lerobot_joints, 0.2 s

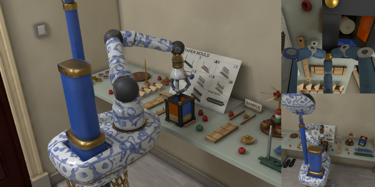R joints -69 63 -84 116 68 73 164, 458 81 131, 0 -1 -100, -90 45 0, 12, tips 0 -14 132, 13 7 132, -12 7 132. Torso joints 533. Base. Camera -680 -1078 891, 55 72 -42, 77 -63 -8
{"j1.pos": -69.0, "j2.pos": 63.3, "j3.pos": -83.9, "j4.pos": 116.2, "j5.pos": 67.7, "j6.pos": 73.3, "j7.pos": 164.0, "grip.pos": 9, "thumb_x.pos": 0.0, "thumb_y.pos": -13.6, "thumb_z.pos": 131.7, "index_x.pos": 13.2, "index_y.pos": 7.2, "index_z.pos": 132.1, "middle_x.pos": -12.3, "middle_y.pos": 6.7, "middle_z.pos": 131.7, "t1.pos": 532.6, "forward.pos": 0.0, "left.pos": 0.0, "turn_left.pos": 0.0}

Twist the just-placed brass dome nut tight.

{"j1.pos": -68.8, "j2.pos": 63.3, "j3.pos": -83.8, "j4.pos": 116.0, "j5.pos": 67.7, "j6.pos": 73.3, "j7.pos": 163.9, "grip.pos": 8, "thumb_x.pos": 0.0, "thumb_y.pos": -14.6, "thumb_z.pos": 131.7, "index_x.pos": 14.2, "index_y.pos": 7.3, "index_z.pos": 132.1, "middle_x.pos": -13.3, "middle_y.pos": 6.8, "middle_z.pos": 131.8, "t1.pos": 532.5, "forward.pos": 0.0, "left.pos": 0.2, "turn_left.pos": 0.0}
